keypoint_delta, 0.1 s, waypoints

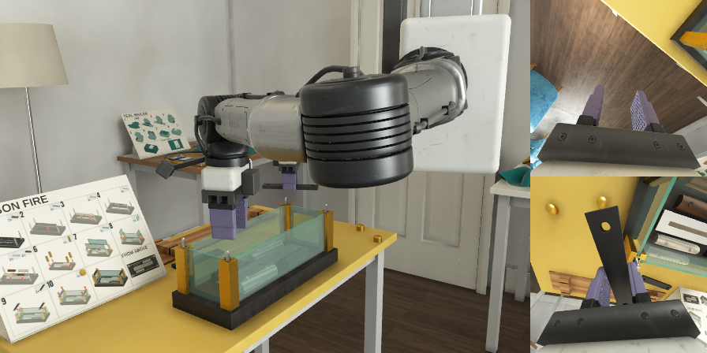R 65 365 1440, 0 100 0, -20 0 -98, 29. L -63 260 764, 0 100 0, 28 0 96, 44. Base. Camera 1369, -1 23 97, 100 3 0

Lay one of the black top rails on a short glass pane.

R532500443501499469500499532 L500500500500500500499500501 B500500500
